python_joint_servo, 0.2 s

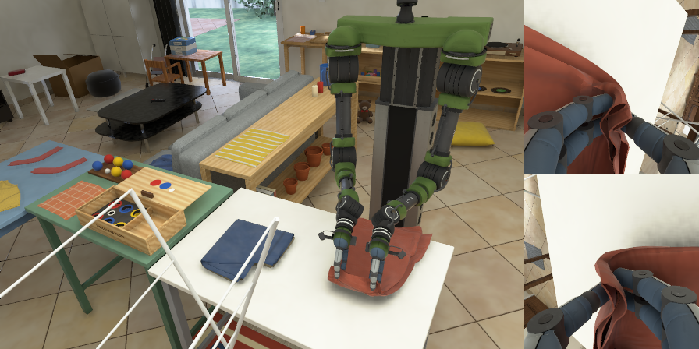R joints -26 17 78 -41 -23 -138, 711 34 854, 60 12 -79, -78 -15 -61, 0, tips 0 -6 146, 12 10 148, -12 11 148. L joints -13 8 87 -58 -27 -121, 703 154 851, 65 11 -75, 74 12 66, 0, tips 0 8 145, 12 -8 147, -12 -6 147. Torso joints 603. Base. Camera 1606 420 1852, -69 -50 -52, -54 84 -9
right.servo_j([-0.458, 0.298, 1.357, -0.709, -0.396, -2.414])
right.gripper.move(0.000)
right.move_thumb(0.000, -0.006, 0.146)
right.move_index(0.012, 0.010, 0.148)
right.move_middle(-0.012, 0.011, 0.148)
left.servo_j([-0.232, 0.142, 1.524, -1.019, -0.467, -2.112])
left.gripper.move(0.000)
left.move_thumb(0.000, 0.008, 0.145)
left.move_index(0.012, -0.008, 0.147)
left.move_middle(-0.012, -0.006, 0.147)
torso.move(0.603)
base.move(0.000, 0.000, 0.000)

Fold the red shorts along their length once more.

right.servo_j([-0.425, 0.402, 1.216, -0.677, -0.359, -2.444])
right.move_thumb(0.000, 0.026, 0.125)
right.move_index(0.012, -0.017, 0.133)
right.move_middle(-0.012, -0.015, 0.134)
left.servo_j([-0.212, 0.242, 1.408, -0.986, -0.451, -2.140])
left.move_thumb(0.000, -0.022, 0.126)
left.move_index(0.012, 0.017, 0.134)
left.move_middle(-0.012, 0.020, 0.132)
